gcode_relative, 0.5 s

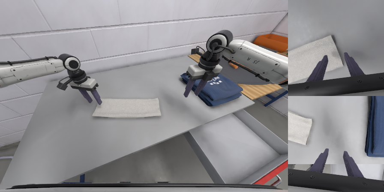R 508 -257 950, 1 0 -100, 21 -98 0, 52. L 522 304 863, -1 -4 -100, 23 97 -4, 57. Base. Head 0 48. Camera 149 0 1328, 67 0 -74, 0 -100 0

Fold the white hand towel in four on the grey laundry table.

T1 G91 G1 X-13.6 Y-28.7 Z2.0 A0.1 B0.1 C-10.4 S54.9
T2 G91 G1 X-9.5 Y0.4 Z-3.4 A-0.3 B0.5 C10.6 S60.3
